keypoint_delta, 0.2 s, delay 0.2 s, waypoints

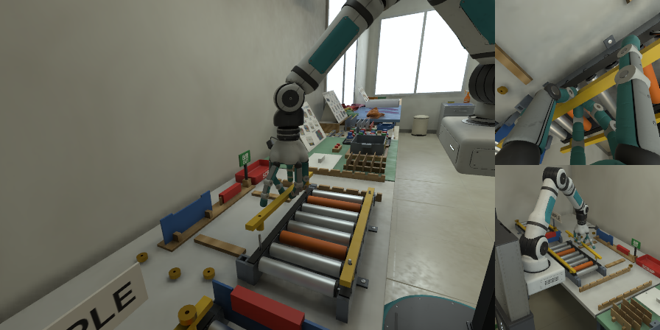R 91 292 619, -3 100 -4, 86 1 -52, 13, tips 0 -15 146, 98 -32 142, 7 12 146, -7 13 145, -89 -29 145. Base. Camera 421, -2 31 95, 100 8 0

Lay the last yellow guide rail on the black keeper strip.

R497509494506500510499501514t500529478i502499499m496474485r504476486l499500500 B500500500
